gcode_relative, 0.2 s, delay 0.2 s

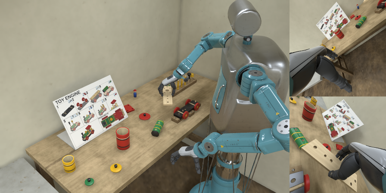R 391 -272 148, 0 0 -100, 100 6 0, 50, tips 15 14 124, 22 79 126, 4 79 125. L 285 375 175, 1 0 -100, -89 45 -1, 96, tips 15 12 123, 21 -106 124, 4 -106 125. Base. Camera 368 1275 1092, 9 -84 -53, -99 -10 -1

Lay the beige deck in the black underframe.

T1 G91 G1 X-25.3 Y-1.3 Z-10.3 A0.1 B-0.2 C-8.3 S35.3
